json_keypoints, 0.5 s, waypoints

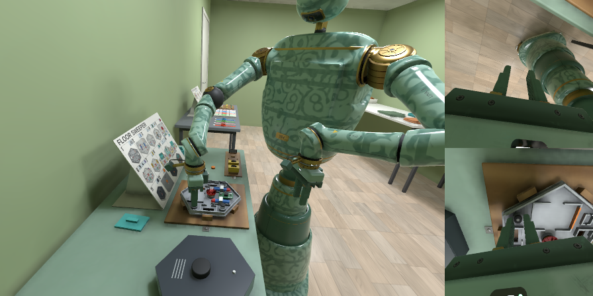R 504 -72 56, 0 -1 -100, -43 -90 1, 19. L 252 180 122, 0 0 -100, -50 -87 0, 32. Base. Camera 814 446 512, -59 -72 -38, -79 61 6
{"right": {"points": [503.6, -71.3, 175.6, 512.2, -54.5, 55.5, 495.3, -89.7, 55.7]}, "left": {"points": [252.4, 179.7, 242.4, 239.1, 157.1, 122.4, 264.9, 201.9, 122.3]}, "base": [0.0, 0.0, 0.000]}

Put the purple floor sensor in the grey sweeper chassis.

{"right": {"points": [442.9, -229.6, 238.8, 463.0, -223.7, 119.0, 432.0, -247.3, 119.0]}, "left": {"points": [252.3, 179.4, 242.5, 239.0, 156.9, 122.5, 264.7, 201.7, 122.4]}, "base": [-0.1, -0.1, 0.000]}
